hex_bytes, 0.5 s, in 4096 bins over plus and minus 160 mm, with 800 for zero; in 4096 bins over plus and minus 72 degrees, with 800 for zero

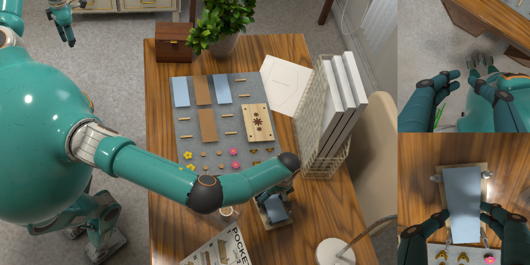R 302 1228 543, 1 100 -1, -96 1 -29, 53, tips 0 -34 145, 12 36 146, -12 36 147. L -372 951 960, -1 100 0, 51 0 -86, 14, tips 0 16 146, 12 -14 147, -12 -14 147. Base. Camera 1271, 4 84 54, 100 -5 0

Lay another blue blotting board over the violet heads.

7FC7FF88C800800800B40800800800800800800800800800800800800800800800E31800800800800800800800800800800800800
